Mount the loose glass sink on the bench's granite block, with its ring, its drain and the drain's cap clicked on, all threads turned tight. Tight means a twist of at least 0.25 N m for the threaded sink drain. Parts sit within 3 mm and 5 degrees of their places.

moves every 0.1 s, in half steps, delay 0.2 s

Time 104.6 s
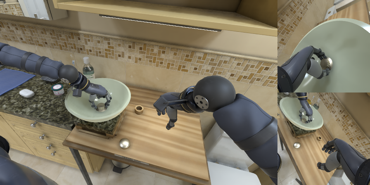C538 R532588329500600501470499595048t515515624i521578625m504578625r487579622l473580610e585562243 L463622374499600500412499452039t515480624i524427625m506426625r490459565l478461560e364550359

L502500501500402500500e579470521
L502500501500394500500
L502500501502388501500e620466519
L502500501501386502500
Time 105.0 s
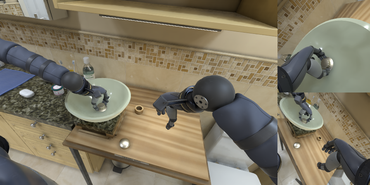C538 R532588329500600501470499595048t515515624i521578625m504578625r487579622l473580610e585562243 L463622374500600499451499413039t515480624i524427625m506426625r490460566l478461560e374548363

L500500500499386502500e615484507
L500500500499394502500
L498500499499408502500
L499500498499432502500
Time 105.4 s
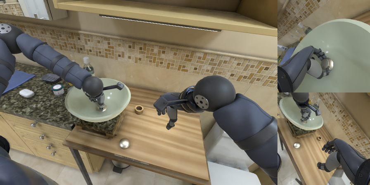C538 R532588329500600501470499595048t515515624i521578625m504578625r487579622l473580610e585562243 L463622374501600500539500408039t515480624i524427625m506426625r490460566l478461560e397543366

L498500499500466500500
hold
hold
hold
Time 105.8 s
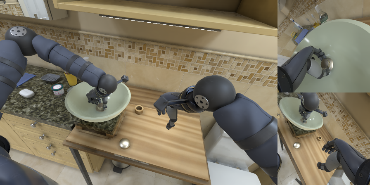C538 R532588329500600501470499595048t515515624i521578625m504578625r487579622l473580610e585562243 L463622374500600500572500430039t515480624i524427625m506426625r490460566l478461560e408544366

L500500500498504499500t500496500i500504500m500505500
L502500501498510499500
L500500500500522500500t500496500i500504500m500505500
L500500500500536500500t500499500i500499500m501500500e480490496
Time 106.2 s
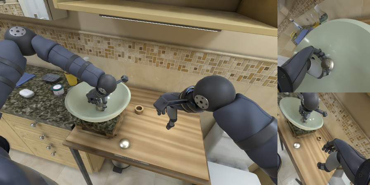C538 R532588329500600501470499595048t515515624i521578625m504578625r487579622l473580610e585562243 L463622374500600500571500430038t515480624i524427625m506427625r490460566l478461560e408544366

L500500500500566500500t501484496i499507498m500507497r500500498l501499498
L500500500500596500500t502468489i498515496m499515494r500500497l501500497
L498500499501610498500t504458482i498521493m499521491r500500497l501500497e397506495
L498500499501612498500t503460483r500500497l501500497
